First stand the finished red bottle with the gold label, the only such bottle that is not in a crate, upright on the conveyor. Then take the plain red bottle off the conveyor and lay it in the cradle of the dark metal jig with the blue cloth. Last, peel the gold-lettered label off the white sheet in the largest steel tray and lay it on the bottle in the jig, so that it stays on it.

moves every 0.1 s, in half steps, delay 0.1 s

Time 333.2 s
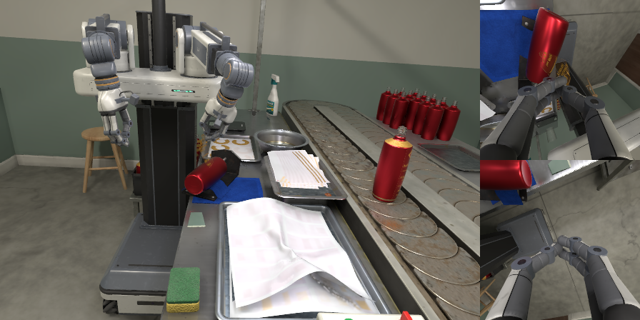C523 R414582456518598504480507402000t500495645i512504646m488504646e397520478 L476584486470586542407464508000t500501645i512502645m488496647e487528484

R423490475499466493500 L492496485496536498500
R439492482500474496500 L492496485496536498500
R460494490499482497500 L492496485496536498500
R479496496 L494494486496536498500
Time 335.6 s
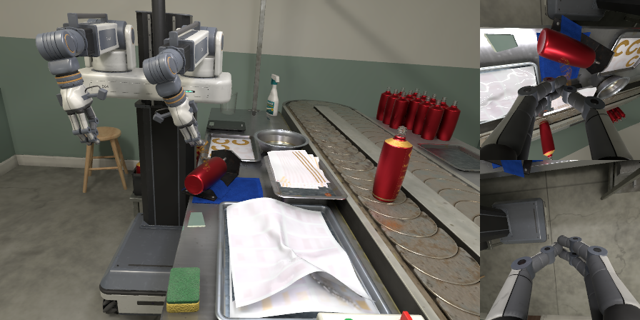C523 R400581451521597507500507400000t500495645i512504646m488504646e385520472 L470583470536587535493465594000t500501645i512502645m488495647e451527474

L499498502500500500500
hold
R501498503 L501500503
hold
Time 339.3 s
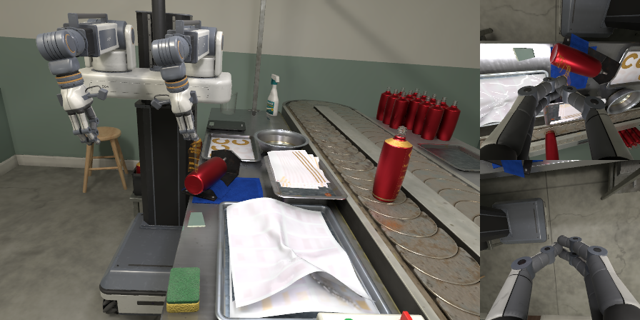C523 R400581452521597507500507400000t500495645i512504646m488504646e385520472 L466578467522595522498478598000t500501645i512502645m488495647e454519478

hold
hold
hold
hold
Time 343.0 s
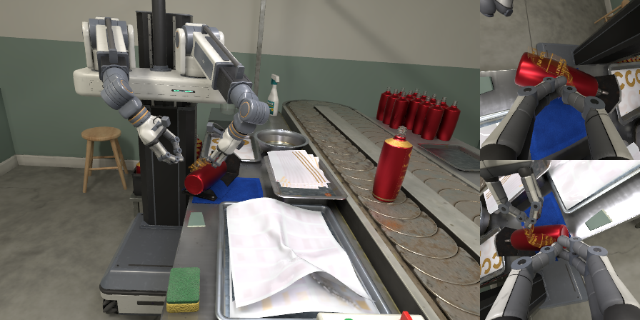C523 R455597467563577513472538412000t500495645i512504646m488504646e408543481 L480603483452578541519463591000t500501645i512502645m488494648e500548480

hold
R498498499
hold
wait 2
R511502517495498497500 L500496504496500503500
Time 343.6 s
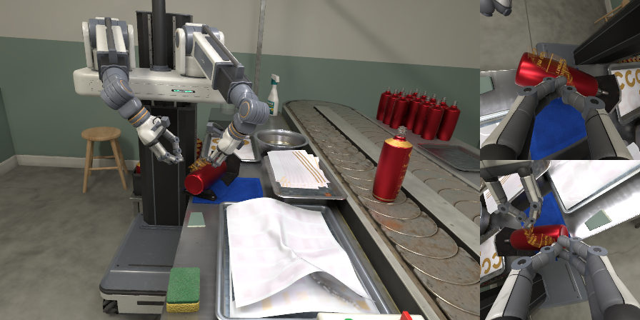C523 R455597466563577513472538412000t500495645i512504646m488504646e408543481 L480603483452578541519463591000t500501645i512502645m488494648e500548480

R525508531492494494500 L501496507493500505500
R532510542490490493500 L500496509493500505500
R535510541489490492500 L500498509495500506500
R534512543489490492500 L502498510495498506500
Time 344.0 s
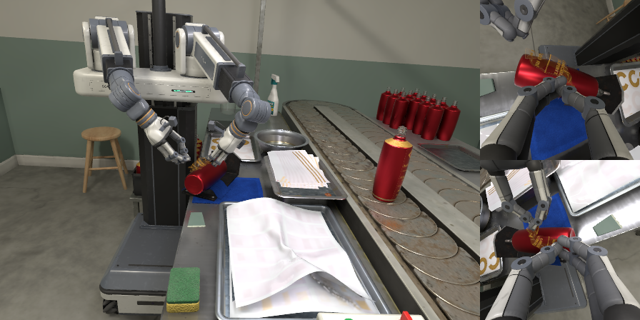C523 R461600474566575512479533408000t500495645i512504646m488504646e411545488 L480603485449578538520468593000t500501645i512502645m488494648e501548483

R533512540489490492500 L503498508495498506500
R528512533490492493500
R519512524494494495500
R513512514
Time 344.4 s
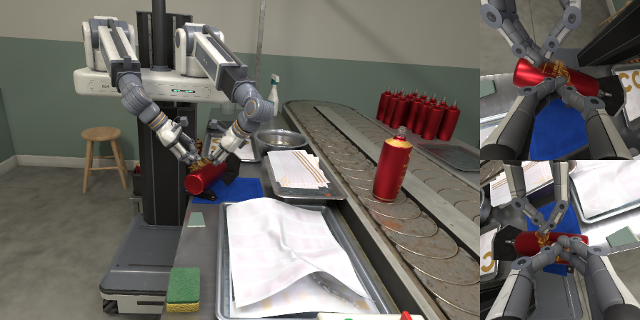C523 R467603480568572511486527405000t500495645i512504646m488504646e414549494 L480603485447577535520471594000t500501645i512502645m488494648e502548485

R509512509498498499500
R505512507t500505498i500496498m500493498
R504512505t500512494i500490496m500487495
R504512505t500519489i500485492m500482491
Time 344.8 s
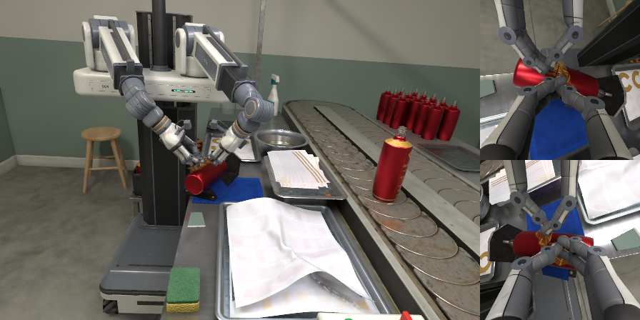C523 R469606482569572511487526404000t500496644i512504646m488502646e416551495 L480603485447577535520471594000t500501645i512502645m488494648e502548485

R503512504
R501506503t500517490
hold
Rm500485492
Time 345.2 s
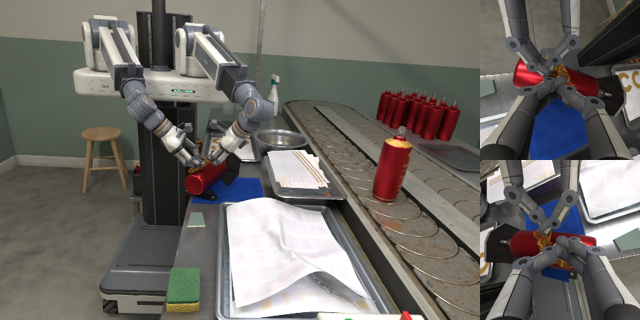C523 R470608482569572511487526404000t500498643i512502645m488500646e416553495 L480603485447577535520471594000t500501645i512502645m488494648e502548485

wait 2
R502500501 L500498509496504503500
L500498518494506503500
R503498499 L501498521494508503500
R504498500 L501498521494508503500
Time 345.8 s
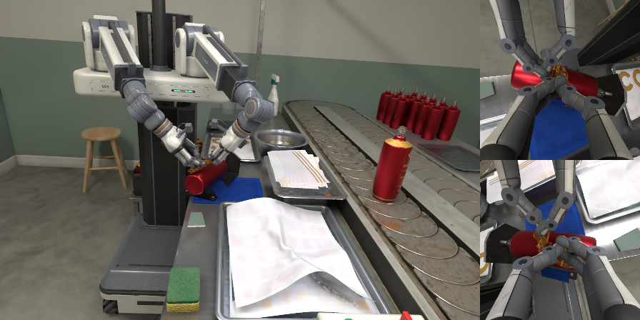C523 R470608482569572511487527404000t500498643i512502645m488500646e416553495 L480603488447577535523474594000t500501645i512502645m488494648e502548488

R507498499 L501498519494508503500
R505496498t500514492i500488494m500488493 L501500519494506503500
R504496500t500515491i500487493m500487493 L500500518495506504500
R504498500t500510495i500491496m500491496 L501500516496506503500
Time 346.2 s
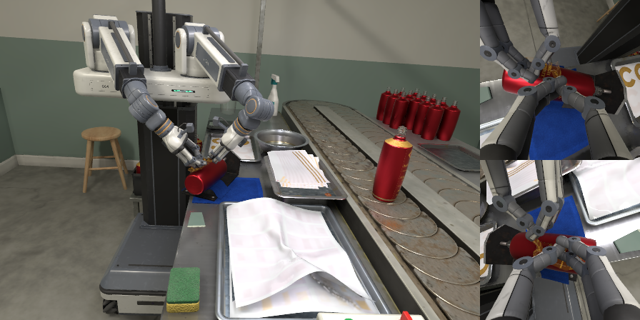C523 R471607482569572511487526404000t500499643i512502645m488498645e417552495 L481603491446577534529479593000t500501645i512502645m488494648e502548492

R504498500t500504498i500495498m500496498 L501502516496506503500
R504498497t500505498 L501502516496504503500
R505498498 L502502514497504501500
L502504514497506501500
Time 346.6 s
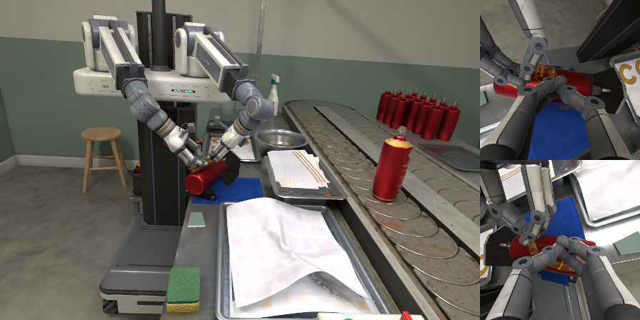C523 R472607481569572511487526404000t500498644i512503646m488499646e418552494 L481604495446577534533482593000t500501645i512502645m488494648e503548494

R504498500t500508496i500493497m500493497 L502504514496506503500
R503498499t500510495i500491496m500491496 L501504516496504503500
R503498499t500512494i500489495m500490495 L502502514497504501500
R503498499t500514492i500488494m500488494 L500502513497504501500
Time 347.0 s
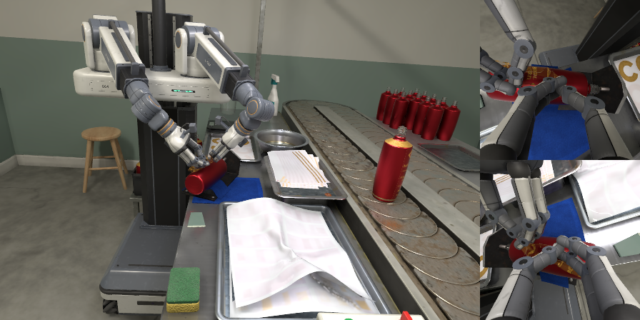C523 R473607481569572511487526404000t500498644i512503646m488499646e419552494 L481605497446577534536485592000t500501645i512502645m488494648e503549496

Rt500516491i500486493m500487493
Rt500516490i500486492m500486492
Rt500516490
hold
Ri500486493
hold
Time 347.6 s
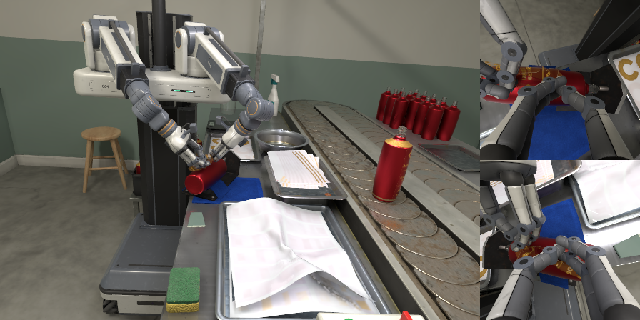C523 R474607481569572511487526404000t500499643i512502645m488498645e419553494 L482605499446577534537486592000t500501645i512502645m488494648e503549498

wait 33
L499500506
L500500509
L499500511
L499500511i500506497
Lt500497497i500499499m500505496
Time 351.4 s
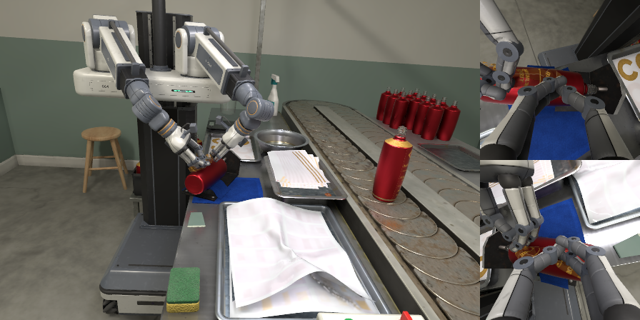C523 R474607481569572511487527404000t500499643i512502645m488498645e419553494 L481606500446577534537486592000t500501645i512502645m488494648e503549499

Lt500510500i500487501m500494499
Lt500519501i500483501m500487499
Lt500521502i500480502m500486500
Li500484502
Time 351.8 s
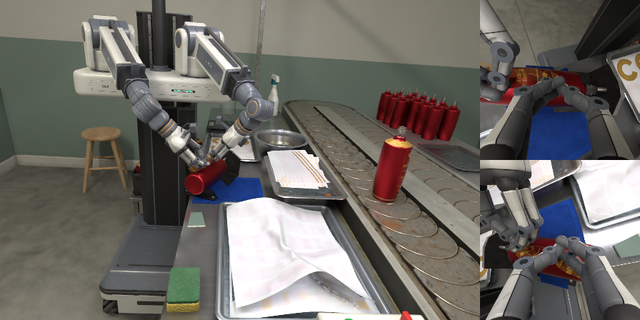C523 R474607481569572511487526404000t500499643i512502645m488498645e419553494 L482606501446577534537486592006t500513645i512491645m488486646e503549500

Lt500505500i500490501m500496500
Li500493501
L499496502i500494501
L500496509501502498500
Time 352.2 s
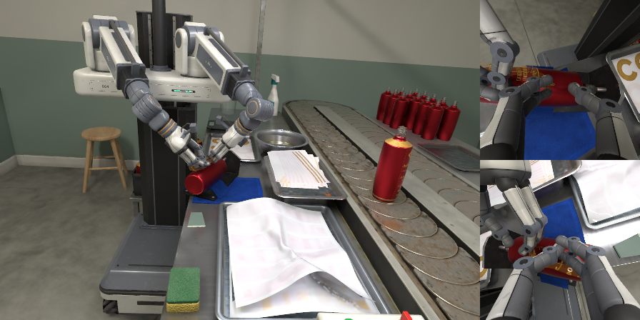C523 R474607481569572511487526404000t500499643i512502645m488498645e419553494 L482606501446577534537486592024t500521645i512480646m488480646e503549500

L501496519
L503496524503502499500
L506494523i500501500
L510488516500498504500i500503500
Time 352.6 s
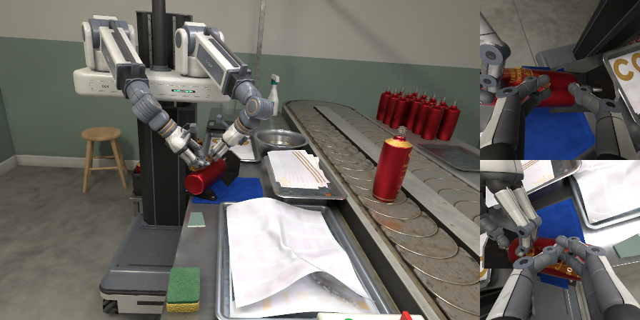C523 R474607481569572511487526404000t500499643i512502645m488498645e419553494 L482605504447577536539485591026t500521645i512476647m488480646e502549502

L514482512496496507500
L520478506493492510500i500503500
L524478501491488513500
L521480499494490512500
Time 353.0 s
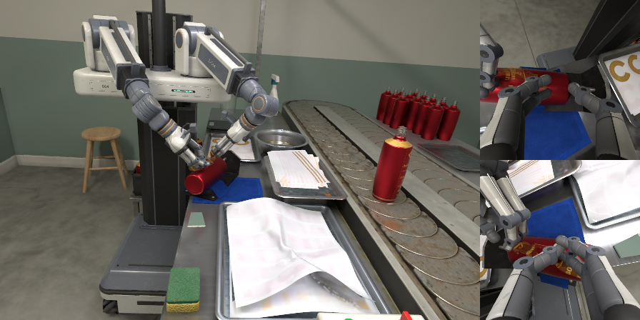C523 R474607481569572511487526404000t500499643i512502645m488498645e419553494 L486602506441575530535490593024t500521645i512480647m488480646e509547507

L513484500495494509500
L506490501497496505500
L502496501
hold
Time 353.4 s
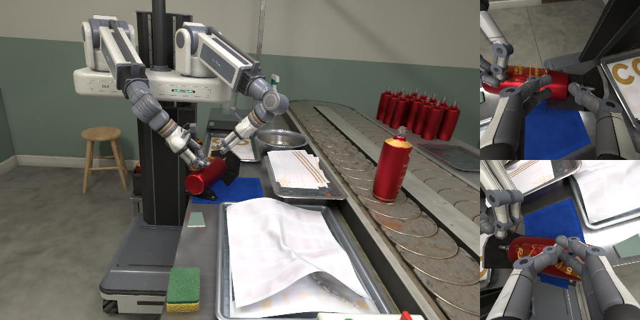C523 R474607481569572511487526404000t500499643i512502645m488498645e419553494 L488599506435572525531495595024t500521645i512480647m488480646e513547508

hold
hold
hold
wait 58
L499498502523474491500t500495500i500506500m500505500
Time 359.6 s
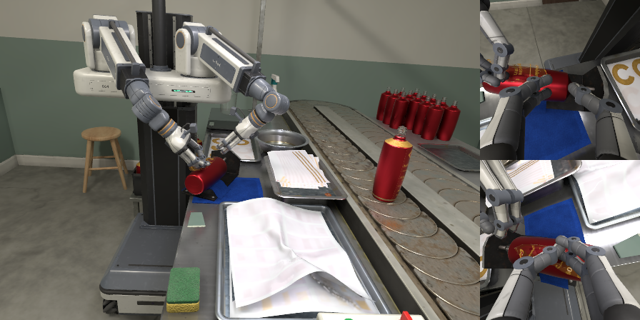C523 R474607481569572511487526404000t500499643i512502645m488498645e419553494 L488599506435572525531495595024t500521645i512480647m488480646e513547508

L499498502546448481500
L497498501557438478500t500495500i500506500m500505500
L498498499557436478500t500495500i500506500m500505500
L500498500556436479500t500495500i500506500m500505500
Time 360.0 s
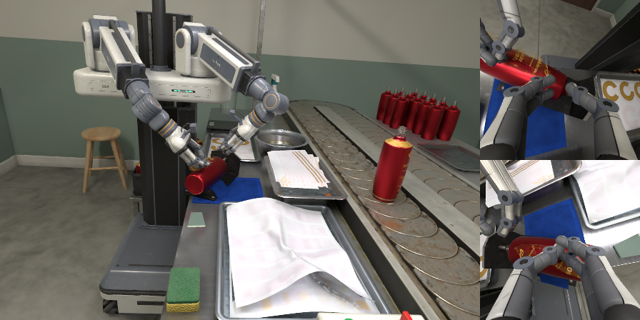C523 R474607481569572511487526404000t500499643i512502645m488498645e419553494 L488599506435572525495463593013t500516645i512486647m488485646e512547508

L499498502556436479500t500495500i500506500m500505500
L499498502559436479500t500495500i500506499m500505500
L496498498554440479500t500495500i500505499m500505500
L490506484535464480500t500495500m500505500
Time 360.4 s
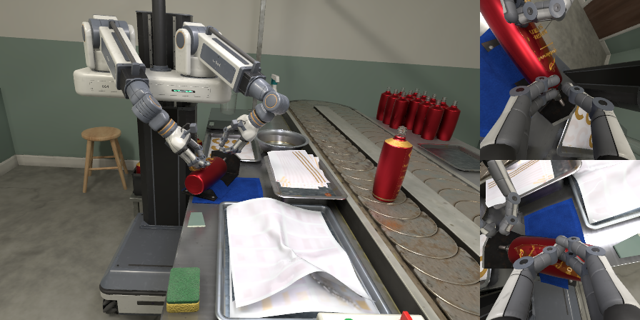C523 R474607481569572511487526404000t500499643i512502645m488498645e419553494 L488599506435572525450435557001t500510645i512493647m488491647e512547508

L483514468518488482500t500499500i500501500m500501500
L477518458509502482500t500494497i500505498m500505498
L475520458507504483500t500485492i500512494m500512494
L477518466505504487500t500478487i500518491m500518491
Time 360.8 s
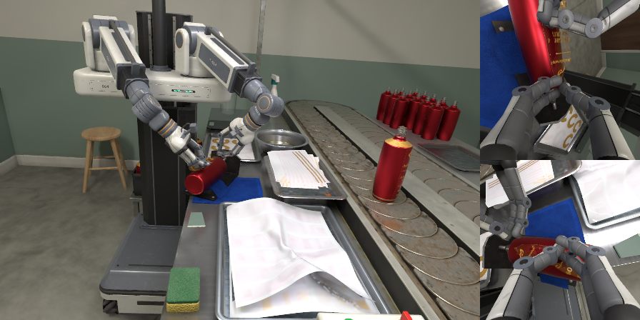C523 R474607481569572511487526404000t500499643i512502645m488498645e419553494 L485603499443577530436436543000t500505644i512496646m488495646e505548499

L480516478503502490500t500485491i500513493m500512494
L480514492503502495500t500492496i500508497m500506498
L481512501t500499499i500502499m500501500
L482510504t500502501i500499501m500497501
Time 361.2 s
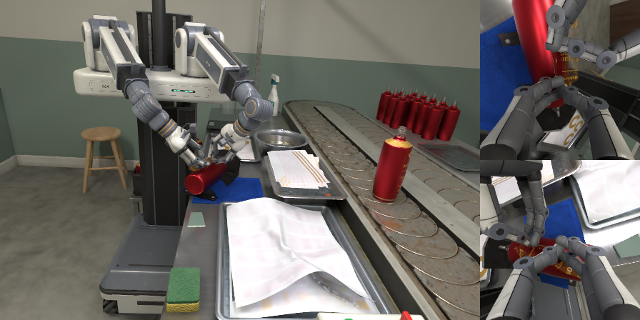C523 R474607481569572511487526404000t500499643i512502645m488498645e419553494 L481607495448579533433439542000t500503643i512498645m488497645e501550495

L486508506t500497499i500503499m500501499
R502498501 L494504503t500487493i500511495m500509495
R503498499 L500502500t500478487i500517491m500517491
R505500498 L505502498t500479487i500517491
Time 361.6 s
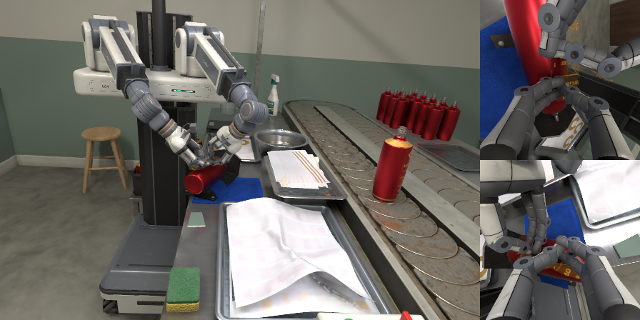C523 R474607481569572511487526404000t500499643i512502645m488498645e420553494 L479608495448579533434439542000t500503643i512499645m488497645e500551495

R508500497 L507502499i500516491
R511500497 L508502497
R511500497 L508502497
R508500497 L508502497499500497500
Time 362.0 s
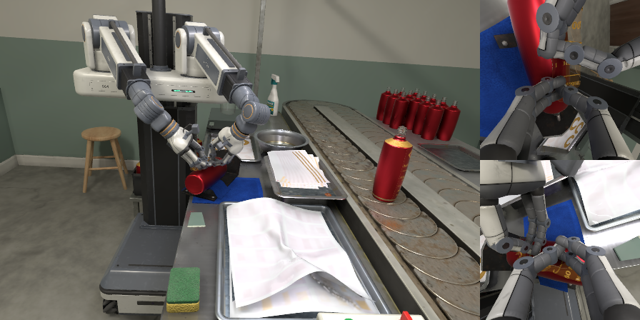C523 R476608480569572511487527404000t500499643i512502645m488498645e422553493 L480609495448579533434438542000t500501643i512501644m488499644e501551495

R504500500 L505502498
L503498499
R500498500 L499494502
L496492503
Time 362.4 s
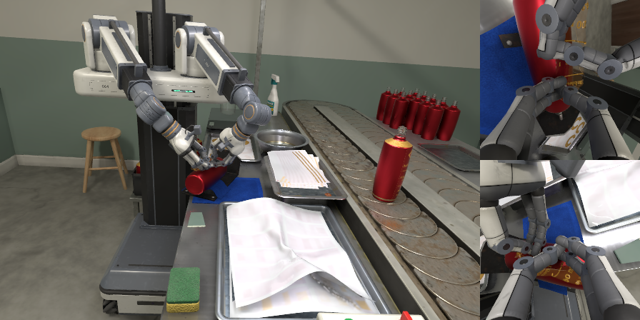C523 R477608480569572511487526404000t500499643i512502645m488498645e422553492 L481609494449579533433439543000t500501643i512501644m488499644e501551495

L492494503
L487494504
R499498502 L483494507
L482494509
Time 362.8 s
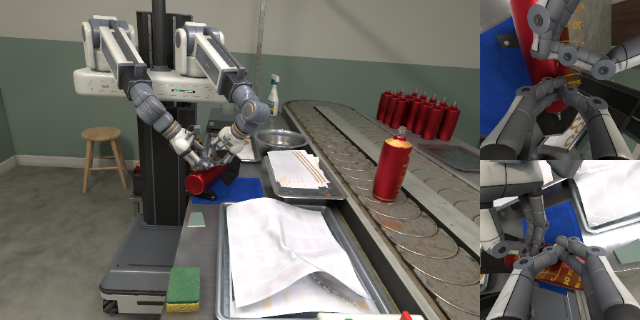C523 R477608479569572511487526404000t500499643i512502645m488498645e422553492 L480608495449579533433439543000t500501643i512501644m488499644e500550495

L482494509
L482496509
L482498509
L486500506
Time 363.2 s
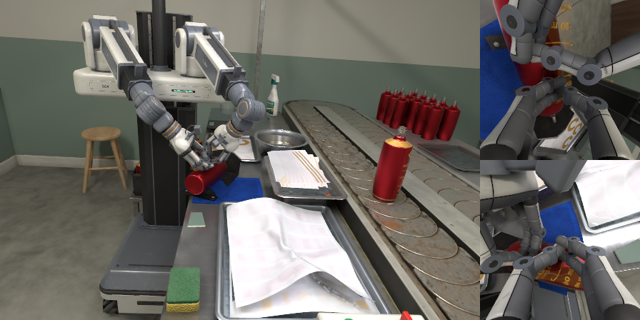C523 R477608480569572511487526404000t500499643i512502645m488498645e422553492 L476608497449580533433439543000t500501643i512501644m488499644e496550497

L489500503
L494502503
L496504503
hold
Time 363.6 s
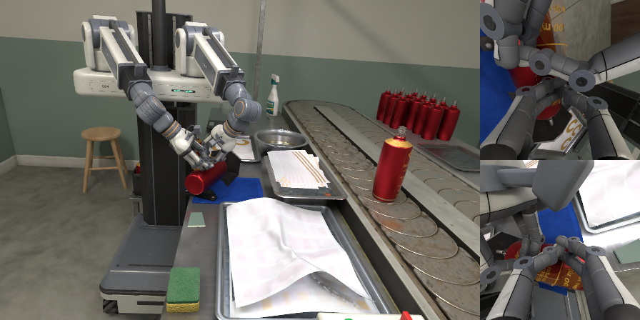C523 R477608480569572511487526404000t500499643i512502645m488498645e422553492 L474608497449579533433439543000t500501643i512501644m488499644e495550498

hold
hold
hold
hold
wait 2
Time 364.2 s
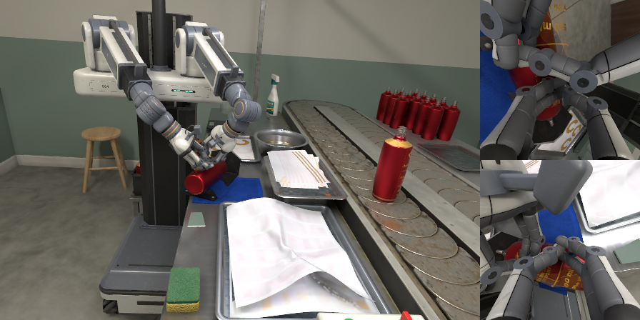C523 R477608480569572511487526404000t500499643i512502645m488498645e422553492 L474608497449580533433439543000t500501643i512501644m488499644e495550498

hold
hold
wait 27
R496496503
R492494503
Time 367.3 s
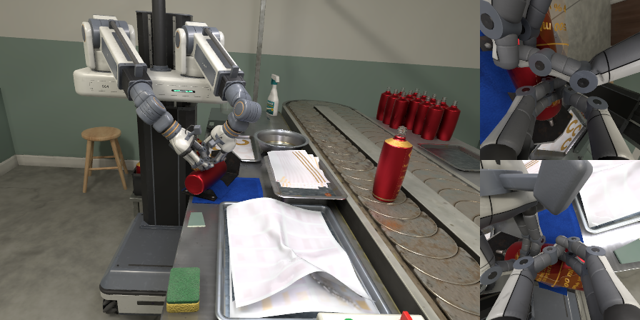C523 R477608480569572511487526404000t500499643i512502645m488498645e422553492 L474608497449580533433439543000t500501643i512501644m488499644e495550498

R488494505502498501500
R486494506502496501500
R483494507502496501500
R481496506502498501500
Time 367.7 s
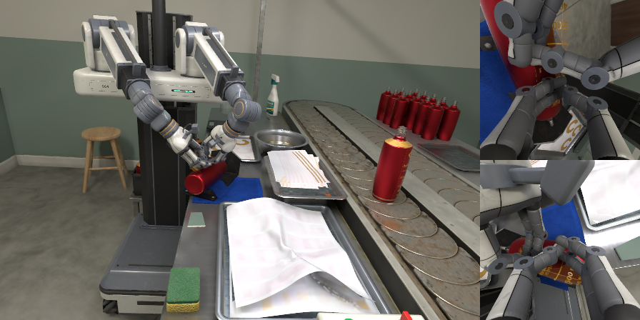C523 R474607481568572513489527404000t500499643i512502645m488498645e420552493 L474608497449580533433439543000t500501643i512501644m488499644e495550498

R481498506502498501500
R483500507502498501500
R483502507502498501500
R483504507502496501500
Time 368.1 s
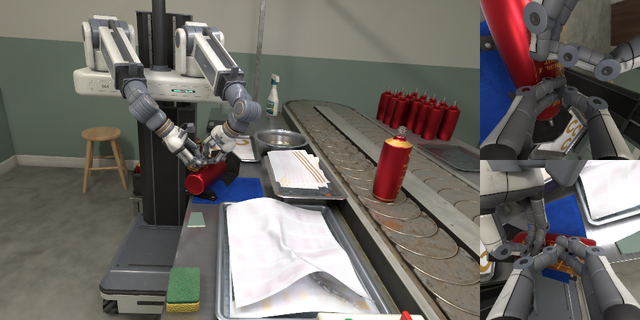C523 R470607482567573515490529405000t500499643i512502645m488498645e417552493 L474608497449580533433439543000t500501643i512501644m488499644e495550498

R486506506502496501500
R486506506502498501500
R486508506502498501500
R487508504502498501500
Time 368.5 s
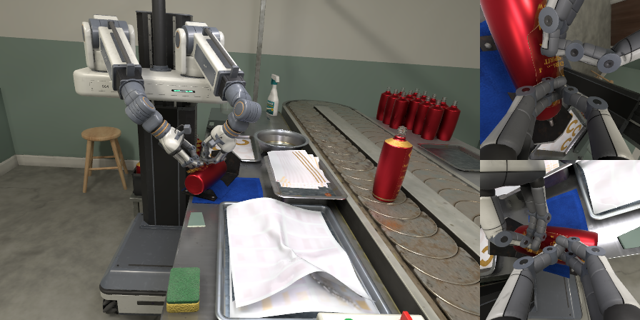C523 R467609483567573517492530405000t500499643i512502645m488498645e415554493 L474608497449580533433439543000t500501643i512501644m488499644e495550498

R489508503502498501500
R492506503502498501500
R495506502
R497506501 Lt500481488
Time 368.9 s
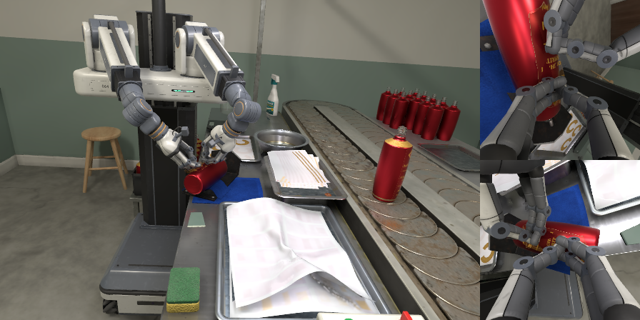C523 R466610484566573519493531405000t500499643i512502645m488497645e414555492 L474608497449580533433439543000t500501643i512502644m488499644e495550498

hold
hold
R494496503
R487488504
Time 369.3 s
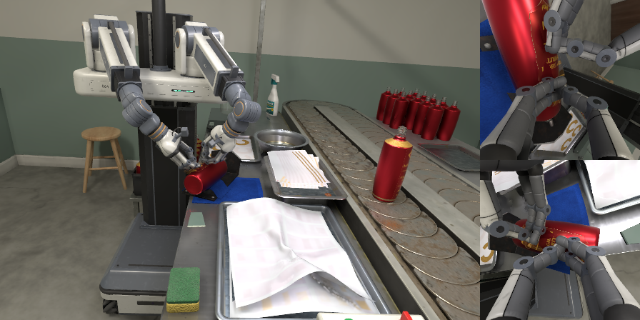C523 R465610484566573519493531405000t500499643i512502645m488497645e414555492 L474608497449580533433439543000t500501643i512502644m488499644e495550498

R480482499
R478478491
R473474479
R468472470
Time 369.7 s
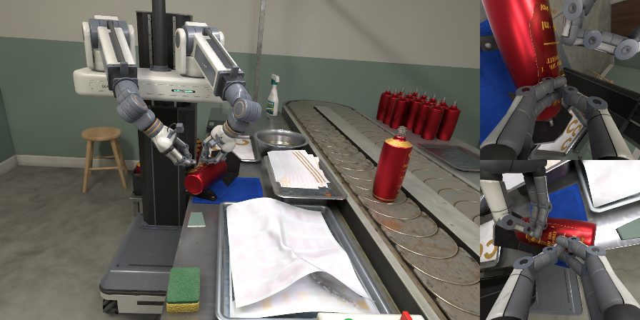C523 R461606482566573519493531405000t500499643i512502645m488498645e410551491 L474608497449580533433439543000t500501643i512502644m488499644e495550498

R469476473
R477480479t500499501i500499500m500503500
R488488489
Rt500498500i500501500m500503500
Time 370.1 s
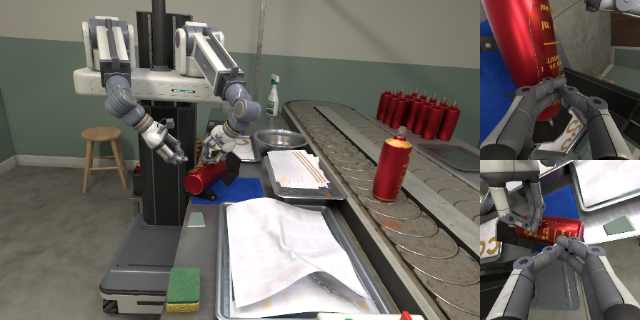C523 R456602477566573519493531405000t500498644i512503646m488501646e406548487 L474608497449580533433439543000t500501643i512502644m488499644e495550498

Rt500498500m500503500
Rt500497501m500503501
Rt500498500
hold
Rm500502500
L500494500
Rm500503501 L503484499
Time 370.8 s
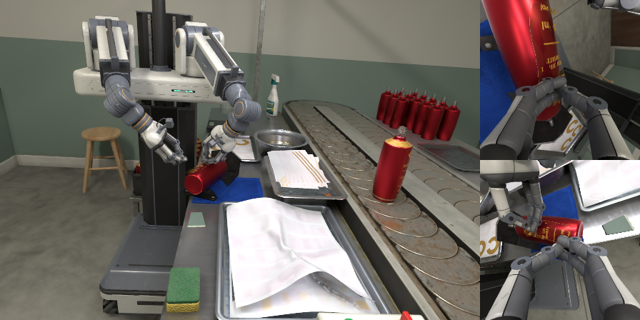C523 R456602477566573519493531405000t500497643i512504646m488501645e407548487 L474608497449580533433439543000t500501643i512501644m488499644e495550498

Rt500498501 L510474498501498503500
L519470499499496506500
Rt500497500m500503501 L531470496495494509500
L546468495494492511500
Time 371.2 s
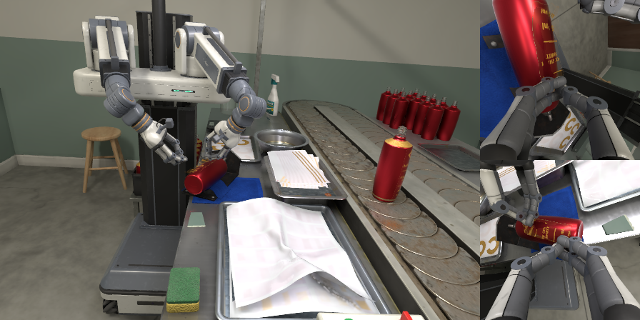C523 R456602477566573519493531405000t500497643i512504646m488502645e407548487 L478603497445578530434437542000t500501643i512501644m488499644e500546498

Rm500504501 L553470494494492512500
L546474495494494511500
Rt500497501 L530482498496496507500
L513490500498498504500t500483489i500512493m500513493
